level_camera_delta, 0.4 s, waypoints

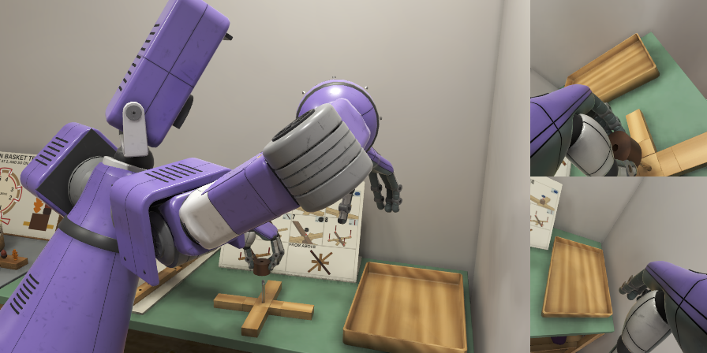R 183 318 935, 0 100 0, 76 0 65, 96, tips 15 -12 123, 21 106 124, 4 106 125, -13 107 122. L -8 566 1243, 0 100 0, -99 0 10, 33, tips 16 -21 124, 20 -69 125, 4 -70 126, -12 -63 122. Base. Camera 699, 0 26 97, 100 0 0

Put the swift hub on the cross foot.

R499500500500500500500 L502511499500500499485t500479495i500512497m501509497 B500500500
